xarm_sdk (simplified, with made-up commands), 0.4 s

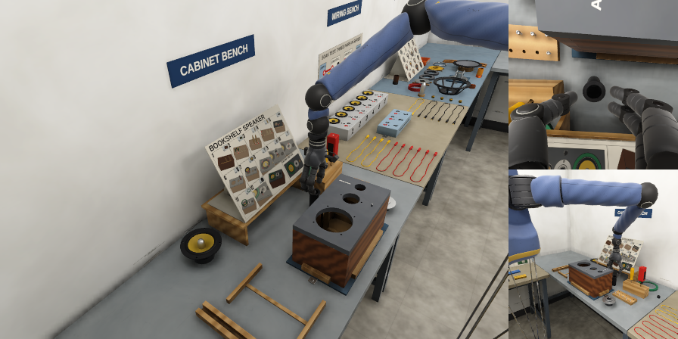R 715 -372 121, 0 0 -100, 20 98 0, 54, tips 0 -39 177, 15 38 178, -15 37 178. Base. Camera 437 629 890, 40 -73 -56, -90 -44 -6
arm.set_servo_cartesian([714.6, -372.5, 121.2, 179.9, 0.1, 168.3])
arm.set_gripper_position(302)
arm.move_thumb(0.0, -39.0, 176.5)
arm.move_index(15.2, 37.8, 178.2)
arm.move_middle(-15.2, 37.5, 177.9)
base.move(0.0, 0.0, 0.0)

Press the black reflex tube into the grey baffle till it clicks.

arm.set_servo_cartesian([713.5, -372.2, 113.5, 179.8, 0.4, 168.3])
arm.move_thumb(0.0, -38.6, 176.5)
arm.move_index(15.2, 37.4, 177.5)
arm.move_middle(-15.2, 37.2, 177.8)
